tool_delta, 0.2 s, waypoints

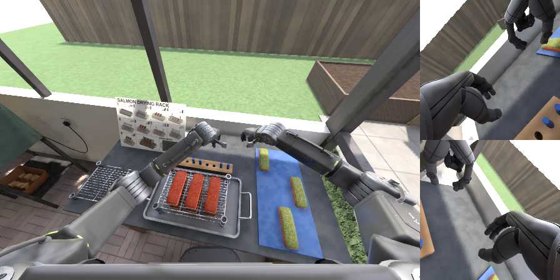R 180 537 452, -3 100 7, -34 -7 94, 27, tips 13 20 105, 20 59 105, 6 59 105, -8 34 56, -18 33 50. L 28 538 452, 2 100 7, -34 8 -94, 27, tips 13 -19 105, 20 -59 105, 6 -59 105, -8 -34 56, -18 -33 50. Base. Head 0 49. Camera 702, 0 75 66, 100 0 0

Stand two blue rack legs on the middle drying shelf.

R498500501500500500499t500499500i500499500m500500499r499500500l501500499 L501499500500500500501t500500500m500499500r500500499l500500500 B498508496
